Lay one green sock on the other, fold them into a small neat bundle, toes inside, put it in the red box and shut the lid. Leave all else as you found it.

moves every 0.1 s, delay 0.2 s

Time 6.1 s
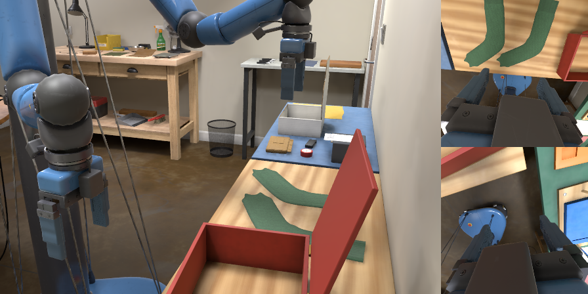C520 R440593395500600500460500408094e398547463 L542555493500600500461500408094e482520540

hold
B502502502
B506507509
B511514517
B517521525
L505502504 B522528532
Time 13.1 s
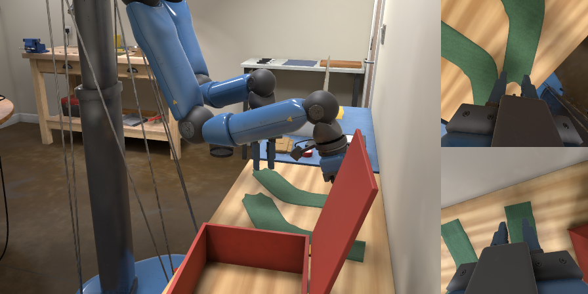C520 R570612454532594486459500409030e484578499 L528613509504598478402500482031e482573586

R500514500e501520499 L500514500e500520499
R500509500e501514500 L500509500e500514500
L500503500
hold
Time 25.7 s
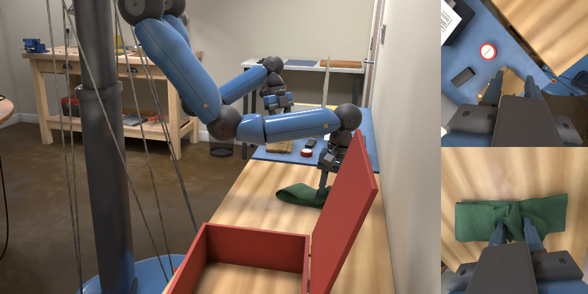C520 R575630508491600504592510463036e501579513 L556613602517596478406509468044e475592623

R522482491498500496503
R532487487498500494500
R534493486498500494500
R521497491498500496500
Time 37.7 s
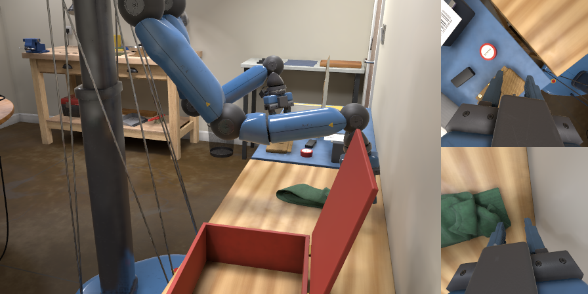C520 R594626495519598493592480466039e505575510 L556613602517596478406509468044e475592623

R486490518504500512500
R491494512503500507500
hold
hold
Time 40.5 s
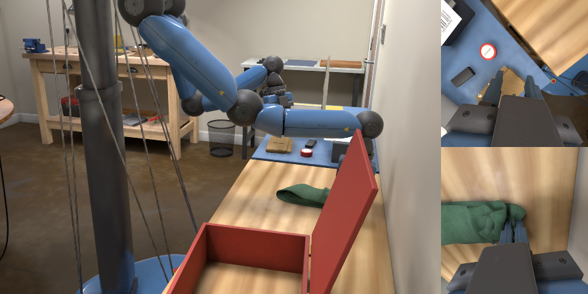C520 R586635503489599504593512466008e514567510 L556613602517596478406509468044e475592623

R495488502499500498500
R490474504499500496500
R483467506498500494500
R477466508497500492500
R472471510496500490500
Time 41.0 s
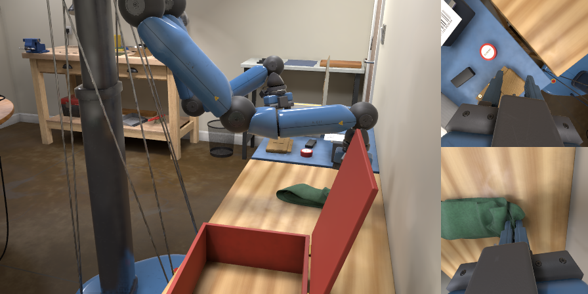C520 R582625505495600503594506466008e506575511 L556613602516596478406509468044e475592623

R468476512496500489500
R465484514496500488500
R463492513495500487500
R463502513495500487500
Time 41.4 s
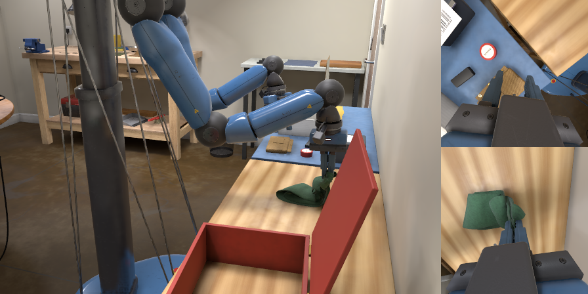C520 R567615511514599495593485467007e488586515 L556613602516596478406509468044e475592623

R465510513495500487500
R471517511496500489500
R477521508497500492500
R484525506498500494500
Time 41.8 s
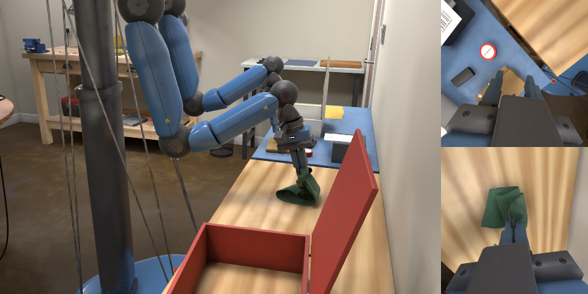C520 R554619515531595489589468468007e462594518 L556613603517596478406509468044e475592623

R489525505499500496513
R492516503501500501500
R495506502502500506523
R493502502503500508500
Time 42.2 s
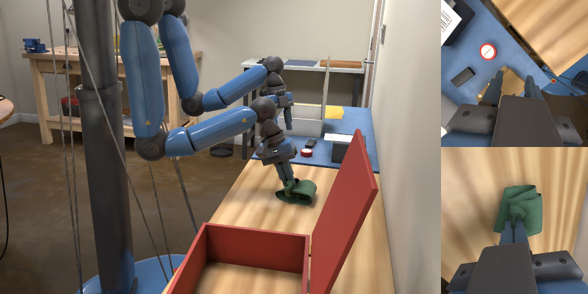C520 R548629518534593488588464468007e451595517 L556613602517596478406509468044e475592623

R490502503503500509524
R487500505503500510500
R487497505504500510519
R492488503503500507500
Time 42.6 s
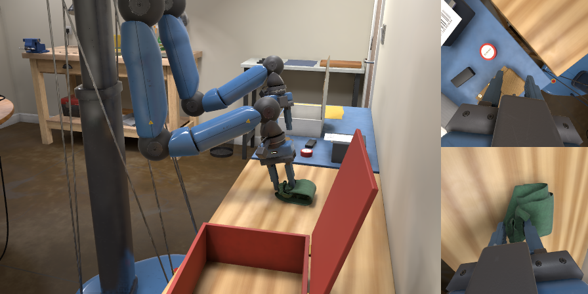C520 R544629519522597492592477467036e455594517 L556613602517596478406509468044e475592623

R498479500501500503520
R506476498
R511477496500500499500
R508486497
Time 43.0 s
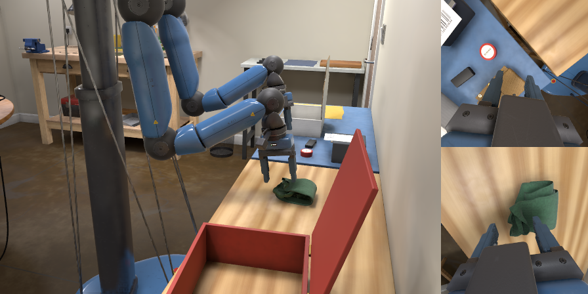C520 R543621519516599495593483467070e460594518 L556613602517596478406509468044e475592623

R503496499500500499500
hold
hold
hold
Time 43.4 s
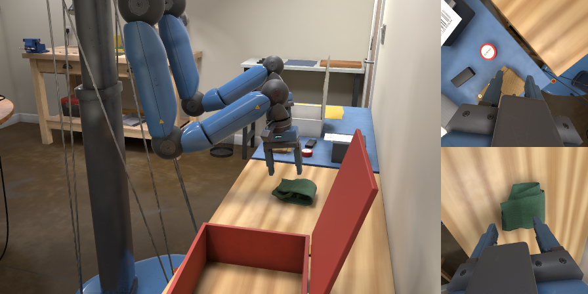C520 R545618519518598495593482467070e463594518 L556613602517596478406509468044e475592623

hold
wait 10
R500508500500500500494
R501516501500500500488
R501520501
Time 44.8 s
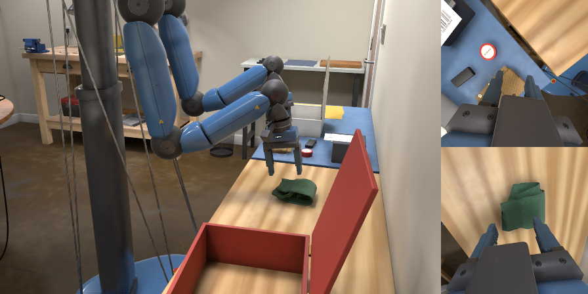C520 R546618519518598495592482467070e462594518 L556613602517596478406509468044e475592623

R501520501499500501500
R501522500
R501522500
R500517500
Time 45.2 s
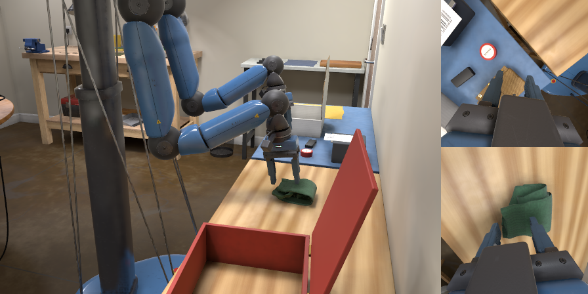C520 R546627519517598494593482467058e460594518 L556613602517596478406509468044e475592623

R500510500500500499490
R501506499500500498500
R502505498499500497490
R504505498498500496500
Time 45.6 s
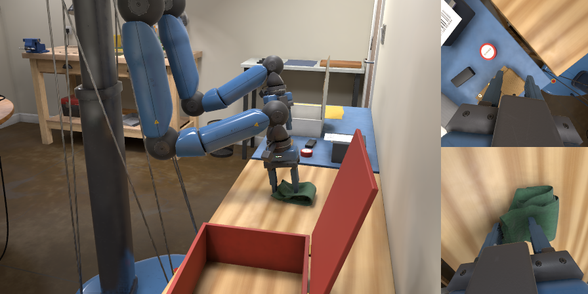C520 R547633519519598494592480467048e458594518 L556613603517596478406509468044e475592623

R504504498498500496490
R504503498499500497500
R504504498499500498490
R505503498499500499490
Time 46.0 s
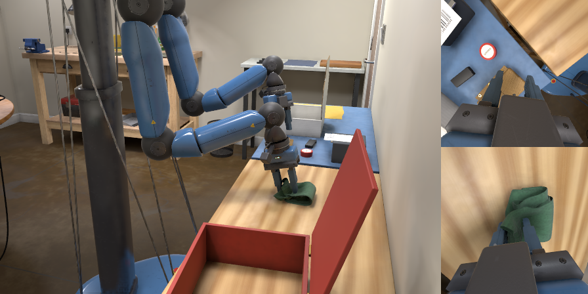C520 R549633518526596491590472467030e456594517 L556613603517596478406509468044e475592623

R504503498500500501490
R503503498500500501490
R501503499500500501493
R500503500500500501494
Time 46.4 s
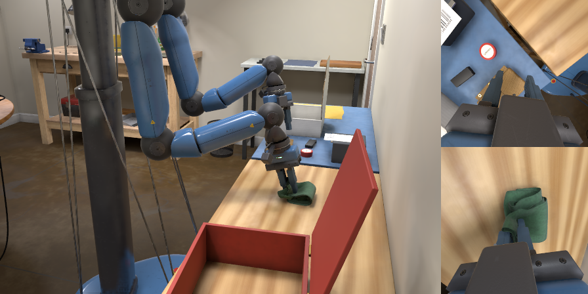C520 R551632517529595490590470468013e456594518 L555613603517596478406509468044e475592623

hold
hold
hold
R500503500500500501495
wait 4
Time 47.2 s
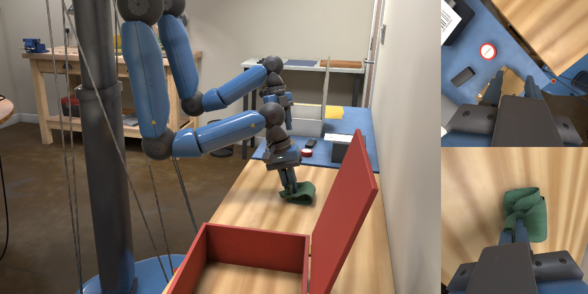C520 R551632517528595490590470468009e456594518 L556613603517596478406509468044e475592623

hold
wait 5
R503489499502500505500
R507473497503500508500
R511461496503499504500
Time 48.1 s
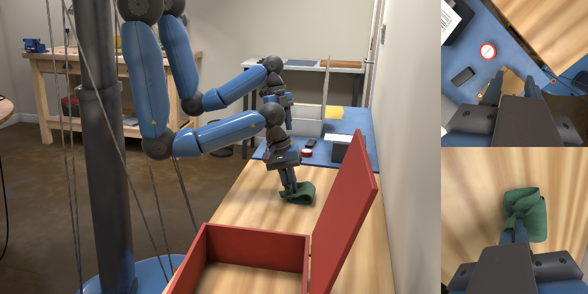C520 R551632517527596490590471468008e459594518 L556613603517596478406509468044e475592623

R511454496503500499500
R507450492502500494500
R502451485500500491500
R492461473497499491500
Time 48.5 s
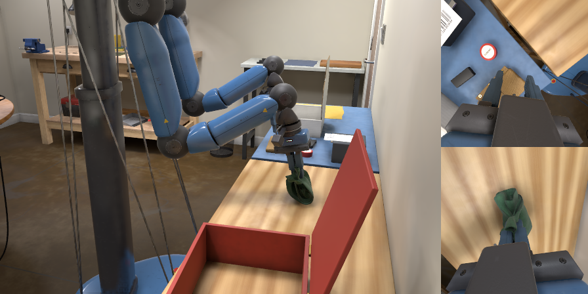C520 R555614515525597495591475467008e469592517 L556613602516596478406509468044e475592623

R482473462494498494500
R476482456492498496500
R474486455492499497500
R473488455492499497500
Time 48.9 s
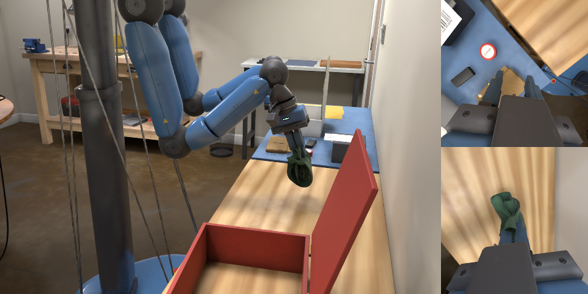C520 R550598502536593490588463471008e465593515 L556613602517596478406509468044e475592623

R473488455492499497500
R473487454492499497500
R474487454492498498500
R475488454492498499500
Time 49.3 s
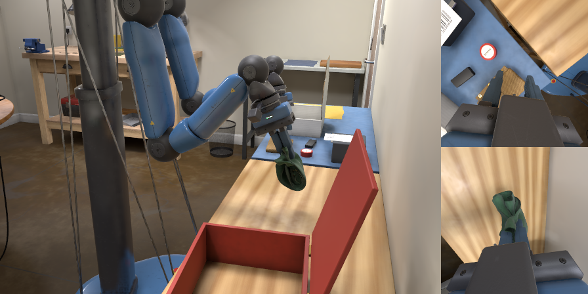C520 R538592482541589481586455477008e458594513 L556613602517596478406509468044e475592623

R475490453493499500500
R478491451495499500500
R481493450495499500500
R484495449495500502500
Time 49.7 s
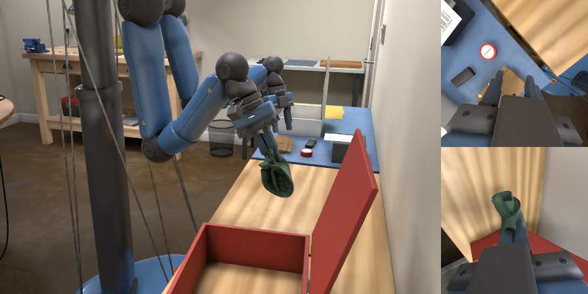C520 R527587461543586473586452484008e458594510 L556613602517596478406509468044e475592623

R486497448496501503500
R488499447497501504500
R490500447498501505500
R491500447500501506500
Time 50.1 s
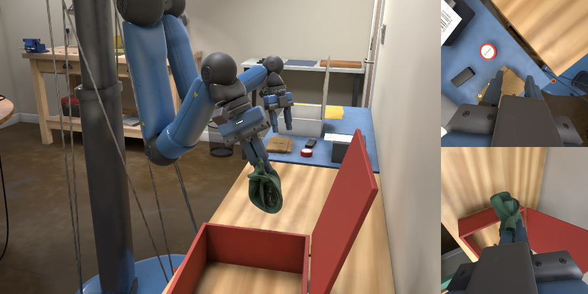C520 R520585439540586468588454487008e463592499 L556613602517596478406509468044e475592623

R491502448502502506500
R492510452504501507500
R493519457507500508500
R495529465511501509500
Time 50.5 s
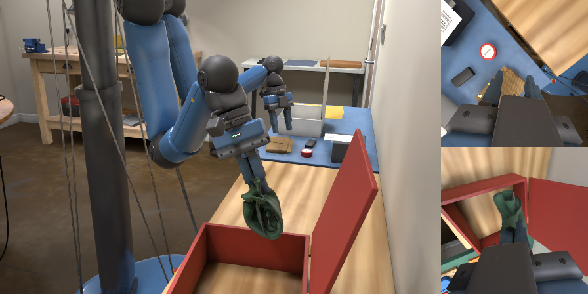C520 R516586415532590469591462484008e468586483 L556613602517596478406509468044e475592623

R497533474513501508500
R499522486509500505500
hold
R500500501
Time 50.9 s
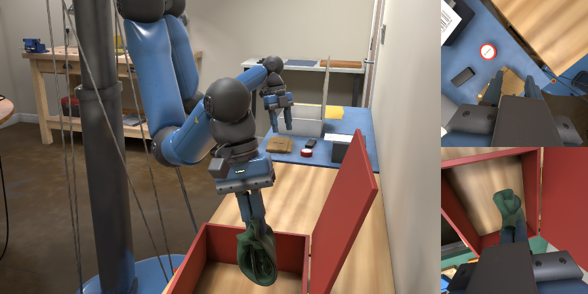C520 R514599401521597485595476479008e471580473 L556613602517596478406509468044e475592623

hold
hold
hold
R501501500
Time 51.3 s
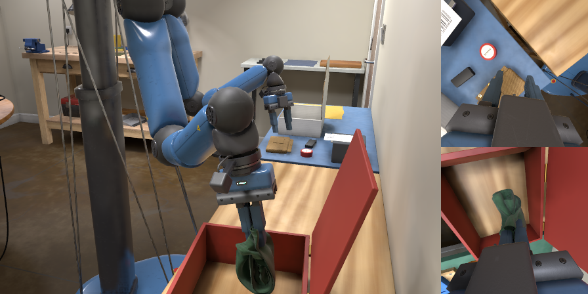C520 R514599401520597486595477479008e471580473 L556613603517596478406509468044e475592623

hold
hold
hold
hold
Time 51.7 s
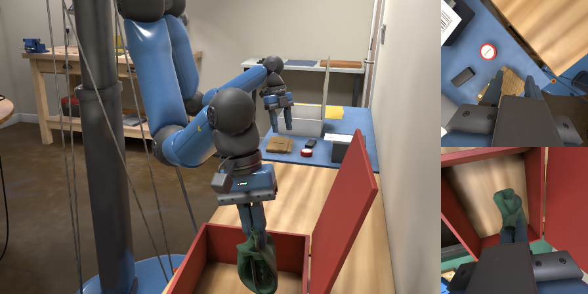C520 R514599401520597486595477479008e471580473 L556613602517596478406509468044e475592623

hold
hold
hold
hold
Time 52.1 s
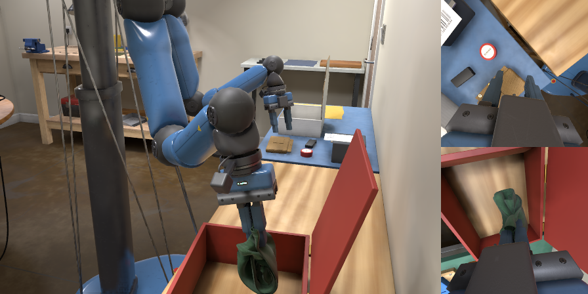C520 R514599401520597486595477479008e471580473 L556613602517596478406509468044e475592623

hold
R506516500504500501500
R510532499507499501500
R506536500506499501500
